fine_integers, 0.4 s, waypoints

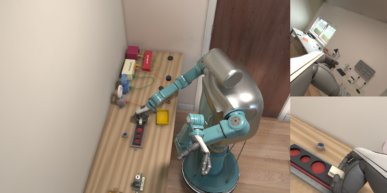R 532 -152 35, 12 29 -95, 94 -33 2, 6, tips 18 32 106, 18 61 108, 6 44 63. L 393 482 561, 74 66 -15, 66 -75 -4, 96, tips 15 12 123, 21 -106 124, 4 -106 125. Base. Camera 634 1013 1691, -8 -64 -77, -98 17 -4
53187,-15222,3529,-23996,-17039,-4030,630,1760,3157,10618,1788,6126,10793,633,4448,6327,39347,48207,56114,-19520,-7062,-16467,9600,1514,1195,12311,2122,-10563,12425,404,-10616,12530,0,0,0

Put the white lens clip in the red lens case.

53214,-15269,2667,-23989,-17044,-4025,0,1770,3675,10351,1888,5334,10406,633,4399,6388,39377,48224,56138,-19520,-7061,-16466,9600,1513,1192,12311,2123,-10561,12426,404,-10614,12531,-15,-18,-2
